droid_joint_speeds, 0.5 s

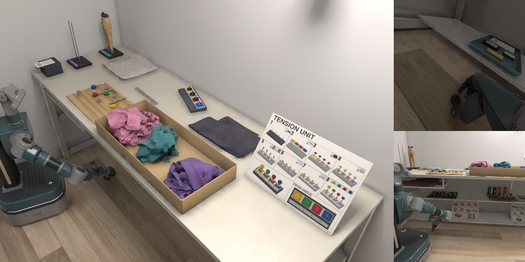R joints 51 27 -100 70 73 -16 14, 495 20 31, -21 23 -95, 79 61 -3, 24, tips 15 20 124, 15 74 126, 6 44 74, -10 40 66, -22 39 59. Torso joints 107. Base. Camera 366 -1907 1827, 33 73 -60, 91 -41 0

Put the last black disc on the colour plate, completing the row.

[-0.40, -0.03, 0.56, 0.28, -1.54, -0.64, 0.97, 0.75, 0.000, 0.000, 0.000, 0.000, 0.000, 0.000, 0.000, 0.000, 0.000, 0.000, 0.000, 0.000, 0.000, 0.000, 0.000, 0.000, 0.000, 0.000, 0.000]
